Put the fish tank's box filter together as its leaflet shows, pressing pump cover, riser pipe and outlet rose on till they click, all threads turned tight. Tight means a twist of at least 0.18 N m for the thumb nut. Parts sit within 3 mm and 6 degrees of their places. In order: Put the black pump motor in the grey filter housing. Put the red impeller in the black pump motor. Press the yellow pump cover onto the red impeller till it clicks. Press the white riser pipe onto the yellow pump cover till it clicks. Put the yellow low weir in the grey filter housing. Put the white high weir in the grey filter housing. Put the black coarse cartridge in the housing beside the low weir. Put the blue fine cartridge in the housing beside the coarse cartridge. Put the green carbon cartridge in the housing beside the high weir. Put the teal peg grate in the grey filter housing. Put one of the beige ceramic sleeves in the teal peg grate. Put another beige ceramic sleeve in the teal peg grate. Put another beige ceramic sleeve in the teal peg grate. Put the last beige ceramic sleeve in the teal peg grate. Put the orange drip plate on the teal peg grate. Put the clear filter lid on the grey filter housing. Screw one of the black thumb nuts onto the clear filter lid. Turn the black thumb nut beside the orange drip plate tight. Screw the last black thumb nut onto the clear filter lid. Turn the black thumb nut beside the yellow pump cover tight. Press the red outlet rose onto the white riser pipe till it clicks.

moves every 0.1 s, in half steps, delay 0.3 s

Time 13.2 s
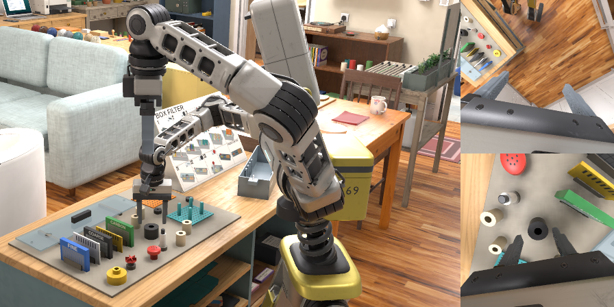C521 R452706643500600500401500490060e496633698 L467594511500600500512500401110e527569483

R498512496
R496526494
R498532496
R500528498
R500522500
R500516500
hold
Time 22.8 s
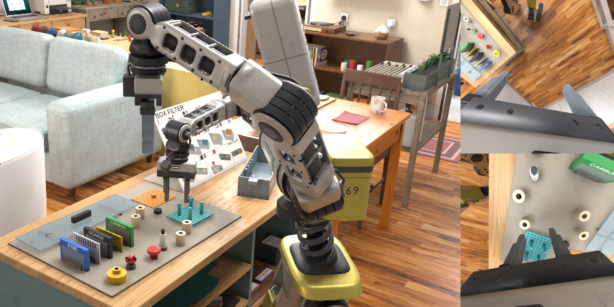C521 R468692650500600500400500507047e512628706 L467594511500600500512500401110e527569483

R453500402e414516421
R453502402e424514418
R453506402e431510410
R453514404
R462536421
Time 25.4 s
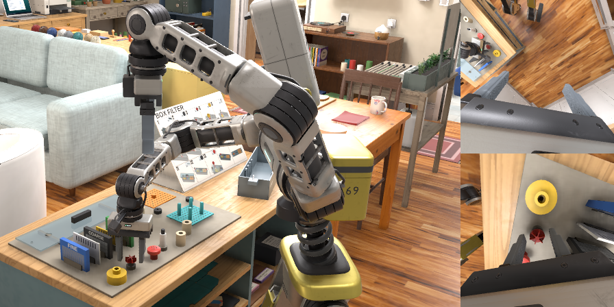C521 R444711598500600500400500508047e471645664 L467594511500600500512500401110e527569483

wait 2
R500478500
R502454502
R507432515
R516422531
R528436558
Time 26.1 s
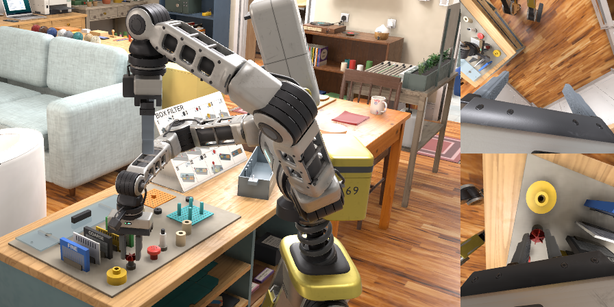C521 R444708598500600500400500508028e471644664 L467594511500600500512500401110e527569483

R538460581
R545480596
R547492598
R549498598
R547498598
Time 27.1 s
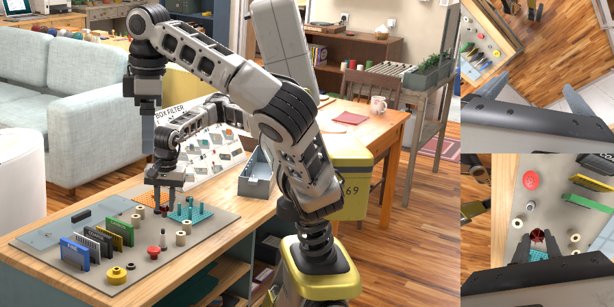C521 R463692640500600500400500508028e498632699 L467594511500600500512500401110e527569483

R553498594
R555498593
R559496591e614472501
R561496591e613478491
R563498589
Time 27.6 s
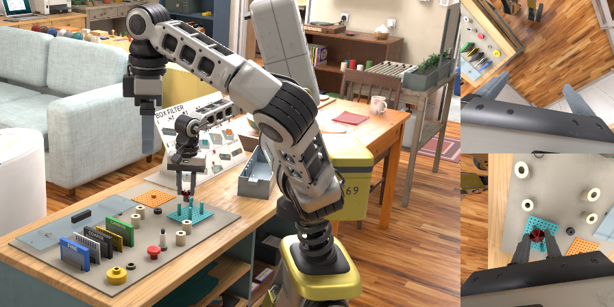C521 R477691666500600499400500507028e529624711 L467594511500600500512500401110e527569483

R565498587502498500500
R568496583
R570496582
R574496582e579484460
R574496580e565490461
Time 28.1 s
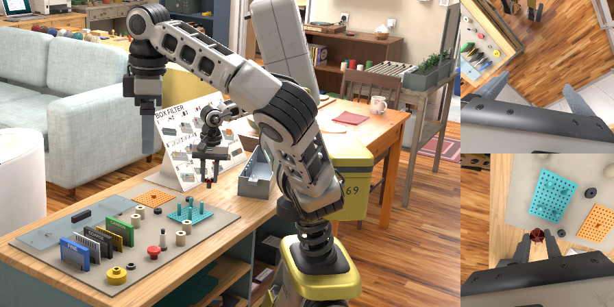C521 R494690691500600500400500507028e559616707 L467594511500600500512500401110e527569483

R574498580e553492464
R572496580e545494467
R572498580e538500471
R574506580e528504478
R570518576e519510485
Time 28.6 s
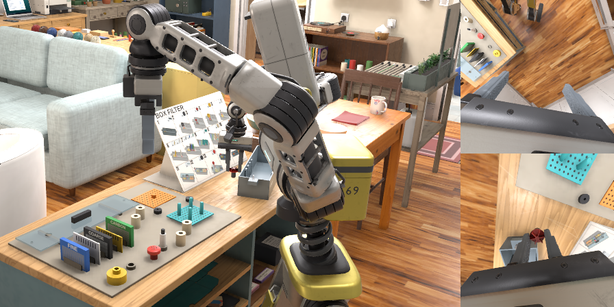C521 R514689713500600500400500507028e579611697 L467594511500600500512500401110e527569483

R554538558
R535556539
R518552521
R506536506
R500518500
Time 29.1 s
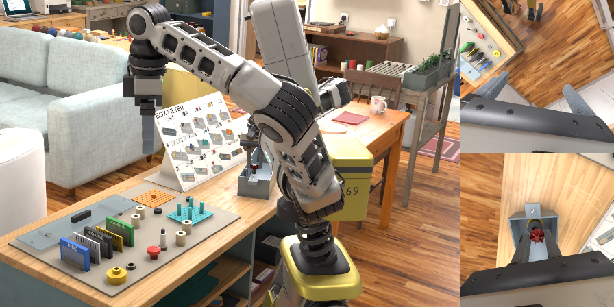C521 R531693731500600499400500507028e586613692 L467594511500600500512500401110e527569483

R500508500
R500502500
hold
hold
hold
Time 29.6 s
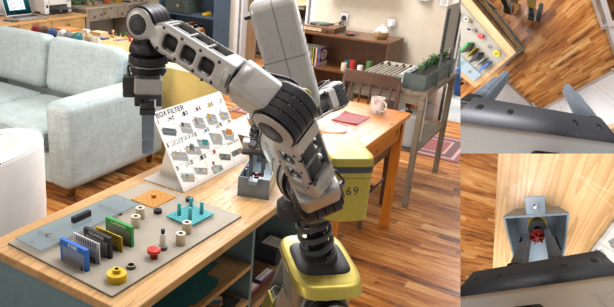C521 R533702733500600500400500507028e585616694 L467594511500600500512500401110e527569483

hold
R500502500
R500504500
R498508500
R498510500
R500510500
R500508500
R500508500
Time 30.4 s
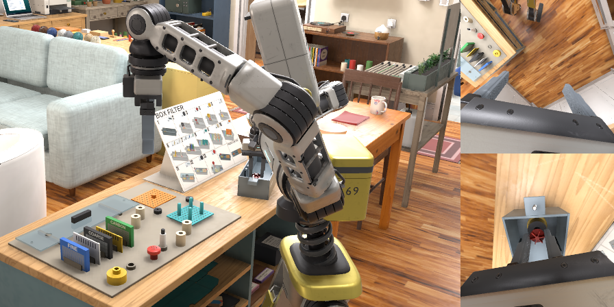C521 R533703733500600500400500506028e585617694 L467594511500600500512500401110e527569483

R500510500
R500510500e504512498
R500510500e504512498
R500510500e496504504
R500510500e498502502
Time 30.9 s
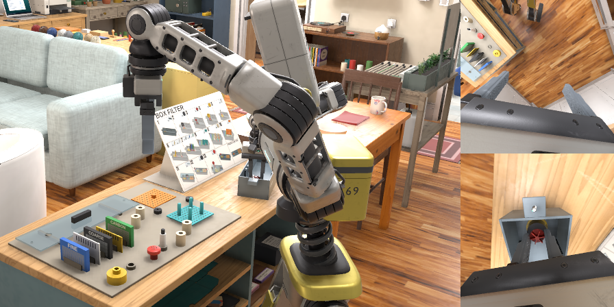C521 R533706733500600500400500506028e584618695 L467594511500600500512500401110e527569483

R500508498
R500508500
R500508500
hold
hold
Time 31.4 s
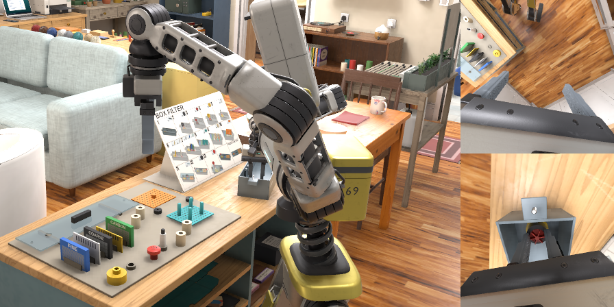C521 R533709733500600500400500507028e584620695 L467594511500600500512500401110e527569483

R500502500500498500511
hold
R500500500500500500500
hold
hold
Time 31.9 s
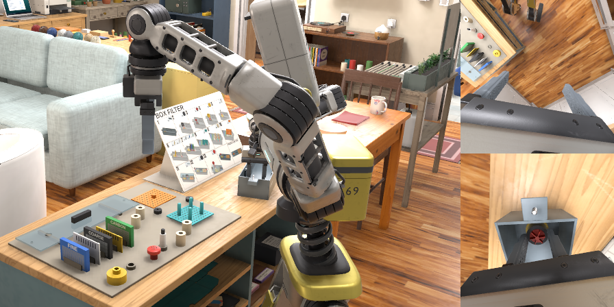C521 R533709733500600500400500506039e584620695 L467594511500600500512500401110e527569483

hold
R500476500
R496448496
R481432481
R465432461500500500504e507474490
R446452442e494484502
R435476429500500500503e481490513
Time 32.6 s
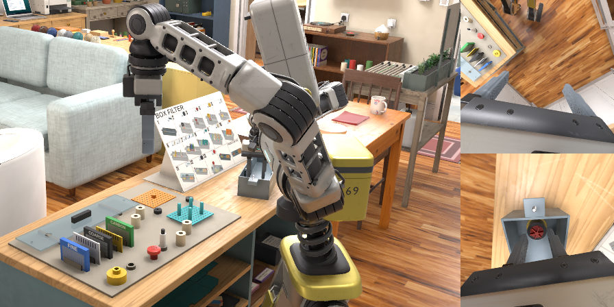C521 R533704733500600500400500506039e585617694 L467594511500600500512500401110e527569483

R428494422e472496522
R426500422498500500503e464506529
R428502422
R428500420500502500503
R428500420
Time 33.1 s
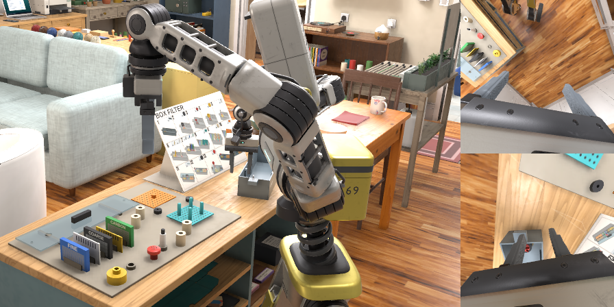C521 R516693715500600501400500506049e582612695 L467594511500600500512500401110e527569483

R428502420500500502503
R428502418498500502500e419526534
R430502418498500500503
R432500417
R436500415500500500503
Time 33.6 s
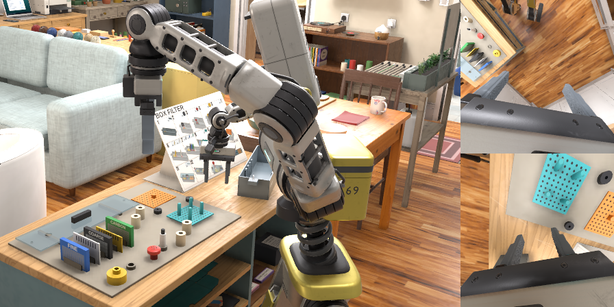C521 R498693695500600501400500506055e566615705 L467594511500600500512500401110e527569483

R439502413
R441502411500502502503
R443502409
R445500407500500500503
R449500406e386520471
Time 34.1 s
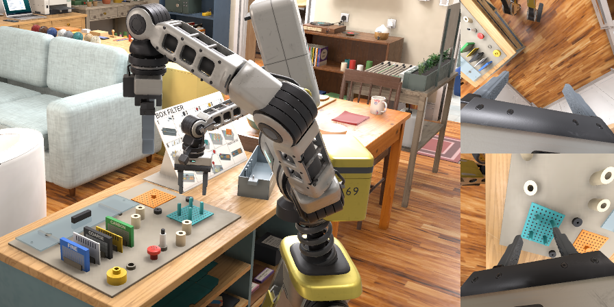C521 R479694669501600500400501507064e538622711 L467594511500600500512500401110e527569483

R451502404
R453502404
R455502402
R455500402498500502500
R455500402
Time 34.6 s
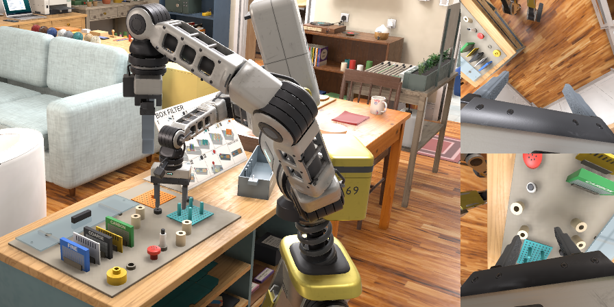C521 R466694646501600501400500507067e507629704 L467594511500600500512500401110e527569483

R455500402
R455500402
R455502402e437502413
R455502402
R455504404
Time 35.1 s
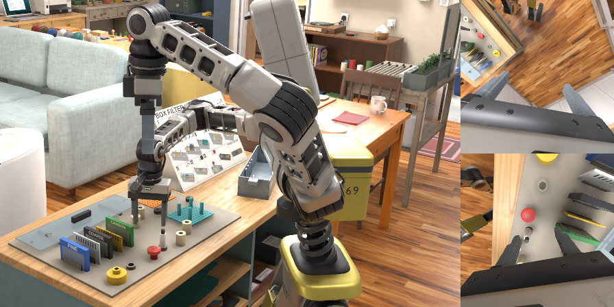C521 R452694617500600500400500507067e482634685 L467594511500600500512500401110e527569483

R455508406
R460524417
R469542431
R481544460
R491538485
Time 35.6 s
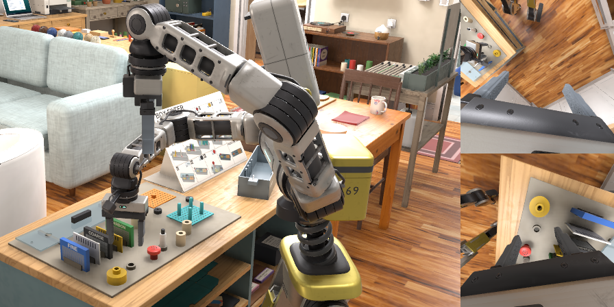C521 R442696593500600500400500507067e468635659 L467594511500600500512500401110e527569483

R496524498500502500500
R498512500
R500504500
hold
hold
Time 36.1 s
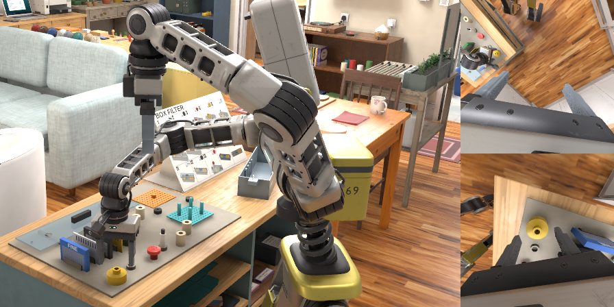C521 R437705582501600500400501508067e466640648 L467594511500600500512500401110e527569483

hold
hold
R500516500
R500532500
R502540500
R500538500
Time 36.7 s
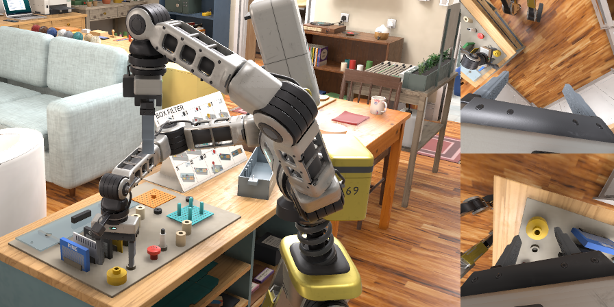C521 R437705583500600500400500508067e466640648 L467594511500600500512500401110e527569483

R500530500
R500520500
R500510500
hold
hold
